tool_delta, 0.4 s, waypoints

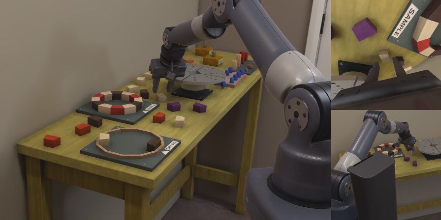R 15 504 1544, -16 89 44, -94 0 -34, 40. Base. Camera 552, 2 35 94, 100 -5 0

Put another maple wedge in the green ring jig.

R507500522500499499500
